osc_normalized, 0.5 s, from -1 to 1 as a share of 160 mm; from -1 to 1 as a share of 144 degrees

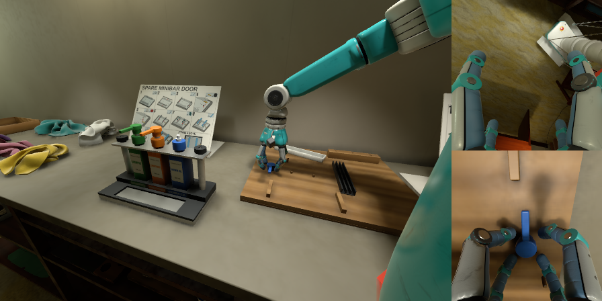R 397 -541 839, 0 0 -100, 93 -36 0, 43, tips 0 -28 123, 29 0 123, 0 28 123, -29 0 123. L 347 300 1217, 0 0 -100, 0 -100 0, 126, tips 0 73 123, 73 0 123, 0 -73 123, -73 0 123. Base. Head -46 23. Camera 141 -66 1110, 64 -66 -39, -72 -70 0

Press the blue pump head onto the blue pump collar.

[0.000, -0.004, -0.001, 0.000, 0.000, 0.000, 0.55, 0.000, 0.051, 0.000, -0.050, 0.000, 0.001, 0.000, -0.055, 0.001, 0.047, 0.000, 0.001, 0.000, 0.000, 0.000, 0.000, 0.000, 0.000, -1.00, 0.000, 0.000, 0.000, 0.000, 0.000, 0.000, 0.000, 0.000, 0.000, 0.000, 0.000, 0.000, 0.000, 0.000, 0.000, 0.000, 0.000]
